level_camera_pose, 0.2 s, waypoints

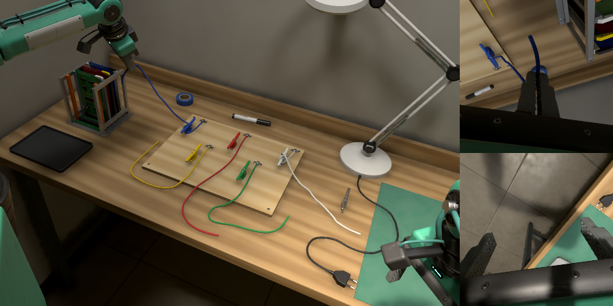R 299 512 282, 0 100 0, -31 0 95, 110. L -249 538 1002, 14 93 35, -59 -20 78, 4. Camera 1581, 4 64 77, 100 -6 0
R575628320500600500469500595110 L438634500514593535441480578004

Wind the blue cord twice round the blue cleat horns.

L441623496514593534433484572000
